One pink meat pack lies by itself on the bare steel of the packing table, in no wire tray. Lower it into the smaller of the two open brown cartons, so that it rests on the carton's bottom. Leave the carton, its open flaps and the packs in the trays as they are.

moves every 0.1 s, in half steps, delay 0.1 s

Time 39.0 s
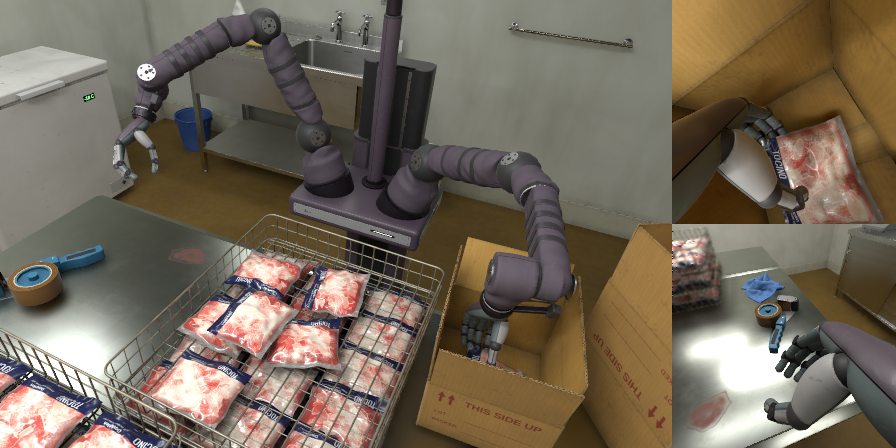C536 R373670530537580454414511450038t515516639i521568640m504569640r487569636l472571621e450589606 L584697402491591460481459411067t515498639i521417641m504416641r487417636l472414621e610631485

L502410509486500501500
L501396504478500504500m500501500
L501388502474500505500
L500384497469500506500
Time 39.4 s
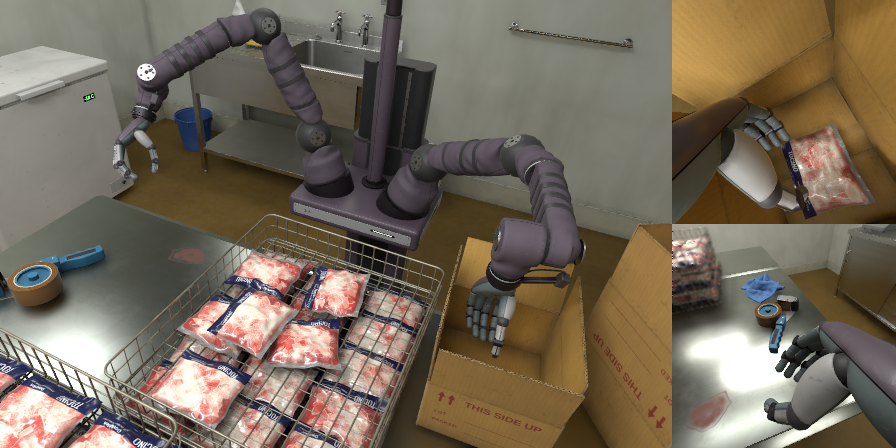C536 R373670531537580454414511450038t515516639i521568640m504569640r487569636l472571621e450589606 L584682402490587452482451415066t515498639i521418641m504417641r488416636l472414621e611624489

L499382496469500506500
L500380497469500506500
L499380498472500506500
L501380502476500506500
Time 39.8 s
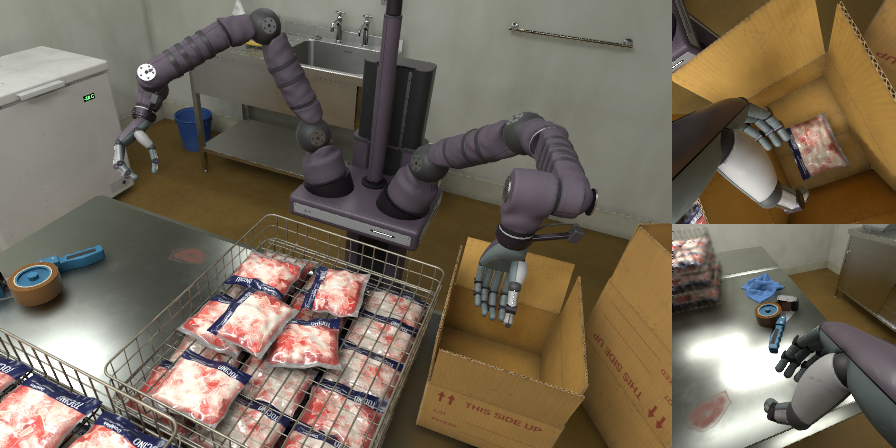C536 R373670531537580454414511450038t515516639i521568640m504569640r487569636l472571621e450589606 L584662400487577437484436425066t514498639i521418641m504417641r488416636l472414621e613614498

L500380503479500506500
L503382513482500504500
L505384526486500501500
L510404548
